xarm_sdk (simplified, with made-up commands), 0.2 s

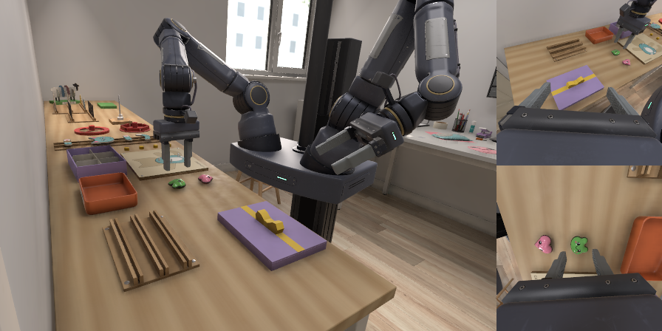R 448 -98 850, 0 0 -100, 99 -10 0, 50. L 348 293 955, 58 -58 -57, -70 -71 0, 110. Base. Camera 869 554 1115, -70 -64 -32, -69 72 7
right.set_servo_cartesian([448.2, -97.6, 849.9, 179.9, 0.1, 84.1])
right.set_gripper_position(386)
left.set_servo_cartesian([348.4, 293.4, 955.2, -180.0, -55.1, -44.8])
left.set_gripper_position(850)
base.move(0.0, 0.0, 0.0)

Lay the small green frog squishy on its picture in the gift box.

right.set_servo_cartesian([448.6, -98.2, 829.3, 180.0, 0.1, 86.6])
left.set_servo_cartesian([348.6, 293.2, 955.2, -180.0, -55.1, -44.8])
